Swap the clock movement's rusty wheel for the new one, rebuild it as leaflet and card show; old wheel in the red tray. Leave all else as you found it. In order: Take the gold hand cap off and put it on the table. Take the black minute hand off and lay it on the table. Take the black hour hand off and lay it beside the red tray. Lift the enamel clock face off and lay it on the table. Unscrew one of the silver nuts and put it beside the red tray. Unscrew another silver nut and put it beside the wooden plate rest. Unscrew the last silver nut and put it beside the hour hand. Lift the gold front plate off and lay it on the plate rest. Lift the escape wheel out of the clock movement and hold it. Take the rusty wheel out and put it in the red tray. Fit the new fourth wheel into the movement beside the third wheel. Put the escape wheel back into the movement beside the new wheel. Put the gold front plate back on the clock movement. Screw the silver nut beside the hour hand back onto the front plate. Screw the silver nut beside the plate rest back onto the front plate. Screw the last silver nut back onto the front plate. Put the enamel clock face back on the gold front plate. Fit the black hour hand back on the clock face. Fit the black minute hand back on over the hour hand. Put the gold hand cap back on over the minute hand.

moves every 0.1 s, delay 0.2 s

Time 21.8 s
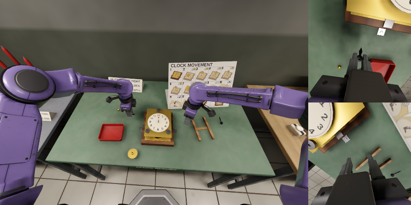C550 R542648344500600500540500592044e603562296 L460660361500600500493500400015e424555305 E500550

R459499493500476500500 L480534508
R475512495500483501500 L491526504
R488521497500489501500 L498517501
R496523499e497517504
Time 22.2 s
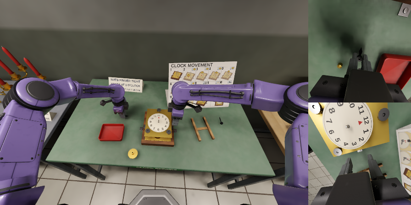C550 R527647341501600500511500599044e594562301 L451672365500600500493500400015e422564306 E500550

R499518499e498514503
Re500508501
R500504500500500500500
hold
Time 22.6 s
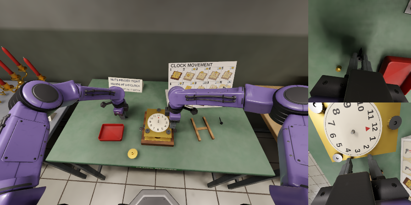C550 R525653341500600500506500600044e593566303 L451673365500600500493500400015e422565307 E500550

hold
L500501500499500500529
hold
L500500500
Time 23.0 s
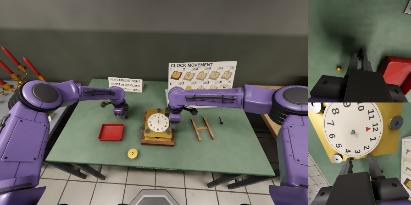C550 R525653341500600500506500600044e593566303 L451673365500600500493500400033e422565307 E500550

hold
L500498500
L500491500
L501482500
L506470497
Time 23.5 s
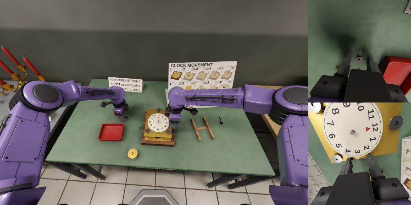C550 R526653341500600500506500600044e593566302 L451673365500600500493500400044e422565307 E500550

L514462492
L528460483e503466493
L542463474500499500500e509466493
L552466468
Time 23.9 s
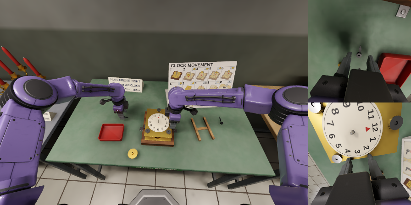C550 R526653341500600500506500600044e593566302 L453664364500600500493500400044e422556305 E500550

L557468466
L558469466
L556471466
L549478470
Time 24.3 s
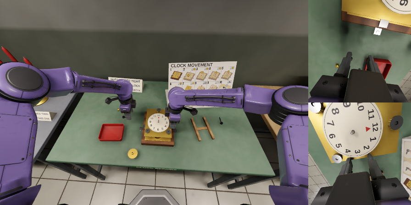C550 R526654341500600500506500600044e593566303 L470653354500600501494501400044e428546302 E500550

L540486475
L527502483
L516515490
L507522496
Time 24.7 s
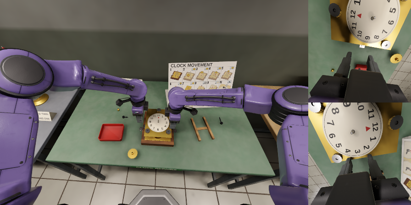C550 R525653341500600500506500600044e592566303 L485646345500600500494500400044e436540301 E500550

L503521499
L501514500
hold
hold
